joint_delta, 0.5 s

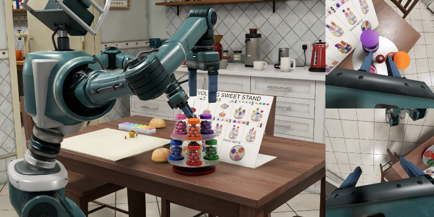R joints 131 76 -99 113 -67 114 -139, 339 -362 370, -1 0 -100, 0 100 0, 110. L joints 99 41 -103 110 70 -55 -134, 523 89 200, 47 -29 -83, -52 -85 0, 38. Torso joints 364. Base. Camera -233 -1522 575, 36 92 -18, 93 -37 -2

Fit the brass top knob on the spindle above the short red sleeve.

L535520521521548466481500 B500500500
